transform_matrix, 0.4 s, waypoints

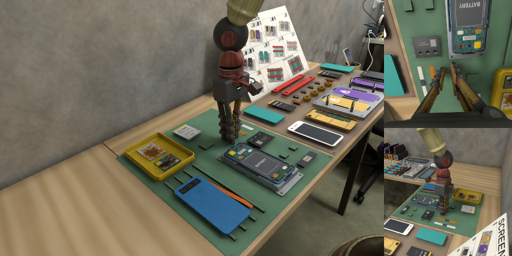R 626 72 20, 0 0 -100, 49 87 0, 17. Camera 479 691 437, 34 -78 -52, -93 -35 -9
matrix: -0.870 0.493 0.002 0.626 0.493 0.870 0.000 0.072 -0.002 0.000 -1.000 0.020; gripper: 0.017

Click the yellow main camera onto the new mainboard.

matrix: -0.870 0.493 0.001 0.626 0.493 0.870 -0.002 0.072 -0.002 -0.001 -1.000 0.020; gripper: 0.012
